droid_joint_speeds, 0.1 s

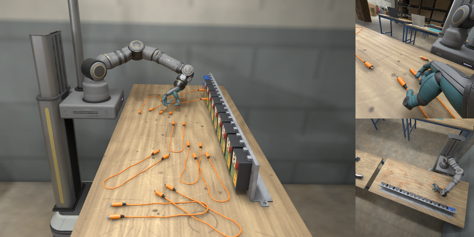R joints -43 70 -63 78 21 90 167, 460 -74 889, 10 -53 -84, -99 -12 -4, 21, tips 14 15 90, 14 62 91, 5 37 62. Torso joints 539. Base. Camera 447 -1447 1422, 3 92 -40, 100 -2 3

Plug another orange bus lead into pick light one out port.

[0.35, 0.03, 0.13, -0.20, 0.23, 0.10, 0.04, 0.79, 0.000, 0.000, 0.000, 0.002, -0.012, 0.000, 0.000, 0.000, 0.000, 0.000, 0.000, 0.000, 0.00]
